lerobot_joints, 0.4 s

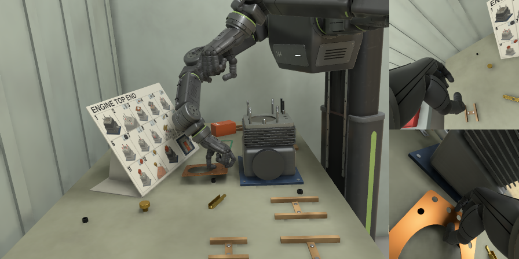R joints 68 12 -107 74 114 -64 -109, 381 28 758, 4 9 -100, -93 37 0, 16, tips 13 20 91, 14 58 90, 5 38 53, -8 35 47, -18 35 43. L joints 90 77 -79 132 67 -77 57, 453 271 1072, 0 0 -100, -100 0 0, 14, tips 14 -21 91, 14 -58 91, 5 -37 63, -8 -33 56, -18 -33 50. Torso joints 737. Base. Camera 686 988 1184, -22 -94 -27, -96 25 -8
{"right_j1.pos": 67.5, "right_j2.pos": 11.5, "right_j3.pos": -107.3, "right_j4.pos": 73.6, "right_j5.pos": 114.4, "right_j6.pos": -64.5, "right_j7.pos": -109.3, "right_grip.pos": 19, "right_thumb_x.pos": 13.3, "right_thumb_y.pos": 19.6, "right_thumb_z.pos": 90.7, "right_index_x.pos": 14.3, "right_index_y.pos": 57.6, "right_index_z.pos": 90.4, "right_middle_x.pos": 5.3, "right_middle_y.pos": 37.8, "right_middle_z.pos": 53.2, "right_ring_x.pos": -8.1, "right_ring_y.pos": 35.4, "right_ring_z.pos": 47.2, "right_little_x.pos": -18.5, "right_little_y.pos": 35.4, "right_little_z.pos": 42.5, "left_j1.pos": 89.9, "left_j2.pos": 77.3, "left_j3.pos": -78.6, "left_j4.pos": 132.1, "left_j5.pos": 66.9, "left_j6.pos": -76.9, "left_j7.pos": 56.7, "left_grip.pos": 17, "left_thumb_x.pos": 13.8, "left_thumb_y.pos": -21.0, "left_thumb_z.pos": 90.7, "left_index_x.pos": 14.2, "left_index_y.pos": -57.8, "left_index_z.pos": 91.5, "left_middle_x.pos": 5.5, "left_middle_y.pos": -36.7, "left_middle_z.pos": 62.5, "left_ring_x.pos": -8.4, "left_ring_y.pos": -33.5, "left_ring_z.pos": 55.6, "left_little_x.pos": -18.1, "left_little_y.pos": -32.7, "left_little_z.pos": 49.8, "t1.pos": 737.4, "forward.pos": 0.0, "left.pos": 0.0, "turn_left.pos": 0.0}

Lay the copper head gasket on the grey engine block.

{"right_j1.pos": 67.8, "right_j2.pos": 11.7, "right_j3.pos": -107.2, "right_j4.pos": 74.1, "right_j5.pos": 114.3, "right_j6.pos": -64.5, "right_j7.pos": -108.9, "right_grip.pos": 0, "right_thumb_x.pos": 15.7, "right_thumb_y.pos": 35.5, "right_thumb_z.pos": 85.5, "right_index_x.pos": 16.9, "right_index_y.pos": 44.0, "right_index_z.pos": 86.6, "right_middle_x.pos": 5.3, "right_middle_y.pos": 37.8, "right_middle_z.pos": 53.1, "right_ring_x.pos": -9.1, "right_ring_y.pos": 36.4, "right_ring_z.pos": 47.2, "right_little_x.pos": -18.2, "right_little_y.pos": 35.4, "right_little_z.pos": 42.4, "left_j1.pos": 89.8, "left_j2.pos": 77.3, "left_j3.pos": -78.6, "left_j4.pos": 132.1, "left_j5.pos": 66.9, "left_j6.pos": -76.9, "left_j7.pos": 56.7, "left_grip.pos": 18, "left_thumb_x.pos": 13.8, "left_thumb_y.pos": -21.1, "left_thumb_z.pos": 90.7, "left_index_x.pos": 14.2, "left_index_y.pos": -57.8, "left_index_z.pos": 91.5, "left_middle_x.pos": 5.5, "left_middle_y.pos": -36.4, "left_middle_z.pos": 61.9, "left_ring_x.pos": -8.4, "left_ring_y.pos": -33.5, "left_ring_z.pos": 55.7, "left_little_x.pos": -17.7, "left_little_y.pos": -32.8, "left_little_z.pos": 49.0, "t1.pos": 737.5, "forward.pos": 0.2, "left.pos": 0.0, "turn_left.pos": 0.0}
